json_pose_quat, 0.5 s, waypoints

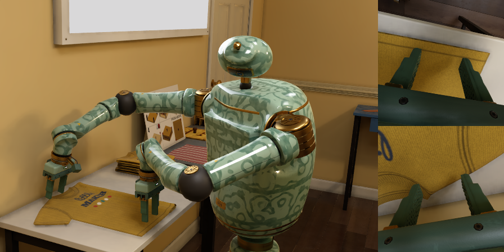R 612 -367 45, 14 -16 -98, 79 62 1, 55. L 376 -73 42, -2 4 -100, 80 60 1, 55. Base. Camera 958 1233 685, -46 -85 -23, -88 47 4
{"right": {"position": [0.612, -0.367, 0.045], "rotation": [0.096, 0.435, 0.895, -0.041], "gripper": 0.055}, "left": {"position": [0.376, -0.073, 0.042], "rotation": [0.015, -0.444, -0.896, -0.013], "gripper": 0.055}, "base": [0.000, 0.000, 0.000]}

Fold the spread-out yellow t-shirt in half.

{"right": {"position": [0.614, -0.365, 0.018], "rotation": [0.097, 0.434, 0.895, -0.040]}, "left": {"position": [0.377, -0.072, 0.016], "rotation": [0.014, -0.444, -0.896, -0.013]}}
